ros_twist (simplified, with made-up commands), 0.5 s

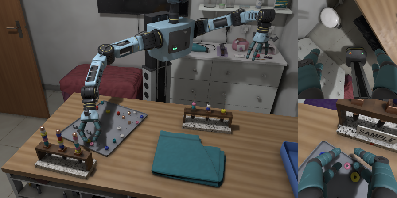R 363 -808 907, 54 -37 -76, -56 -83 0, 26, tips 19 -21 131, 19 21 131, -19 21 131, -19 -21 131. L 562 184 1140, 0 0 -100, 0 -100 0, 112, tips 19 66 131, 19 -66 131, -19 -66 131, -19 66 131. Base. Camera 1225 -1138 1657, -67 53 -52, 62 78 0

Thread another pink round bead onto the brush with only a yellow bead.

right_twist: {linear: {x: 0.000, y: 0.001, z: -0.019}, angular: {x: 0.00, y: 0.00, z: 0.00}}
right_gripper: {position: 0.026}
right_thumb: {thumb_x: 0.000, thumb_y: 0.000, thumb_z: 0.000}
right_index: {index_x: 0.000, index_y: 0.000, index_z: 0.000}
right_middle: {middle_x: 0.000, middle_y: 0.000, middle_z: 0.000}
right_ring: {ring_x: 0.000, ring_y: 0.000, ring_z: 0.000}
left_twist: {linear: {x: 0.000, y: 0.000, z: 0.000}, angular: {x: 0.00, y: 0.00, z: 0.00}}
left_gripper: {position: 0.112}
left_thumb: {thumb_x: 0.000, thumb_y: 0.000, thumb_z: 0.000}
left_index: {index_x: 0.000, index_y: 0.000, index_z: 0.000}
left_middle: {middle_x: 0.000, middle_y: 0.000, middle_z: 0.000}
left_ring: {ring_x: 0.000, ring_y: 0.000, ring_z: 0.000}
cmd_vel: {linear: {x: 0.000, y: 0.000}, angular: {z: 0.000}}
